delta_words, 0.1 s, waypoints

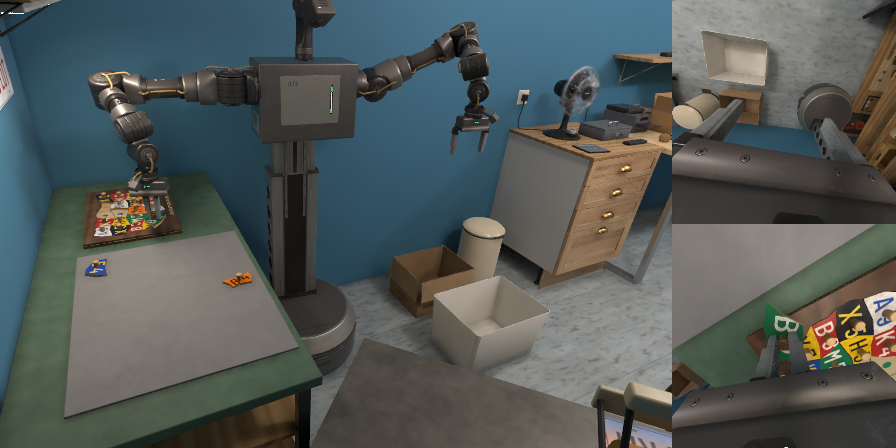R -556 638 1237, 0 100 0, -99 1 -17, 15. L 494 461 1501, 0 100 0, -94 0 -35, 110. Base. Camera 718, 2 46 89, 100 -4 0

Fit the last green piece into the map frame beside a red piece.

R left 110 away 50 ccw 19 close 5 L away 1 B500500500
